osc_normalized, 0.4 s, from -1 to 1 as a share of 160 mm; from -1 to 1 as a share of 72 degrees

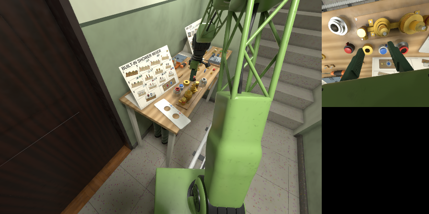R 761 -12 120, 0 0 -100, -89 46 0, 63. Camera 18 197 641, 65 2 -76, 3 -100 0

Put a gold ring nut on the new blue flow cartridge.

[0.351, 0.114, -0.335, -0.001, -0.002, 0.255, -0.22]
